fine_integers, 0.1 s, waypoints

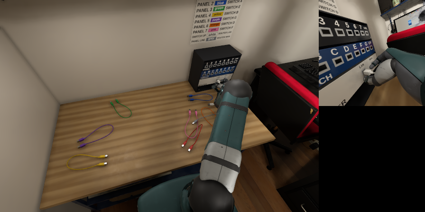R 695 -459 889, 92 -6 -38, 7 -95 31, 15, tips 15 25 124, 15 68 125, 7 43 74. Base. Head -15 49. Camera 15 153 1562, 64 -17 -75, -26 -97 0
69507,-45889,88935,24165,3329,16031,1513,1516,2535,12422,1507,6797,12504,658,4299,7358,0,0,0,-2585,8504

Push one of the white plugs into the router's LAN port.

69700,-45892,89019,24814,719,18407,1571,1526,2542,12424,1493,6757,12501,560,4396,7467,21,0,3,-2582,8500
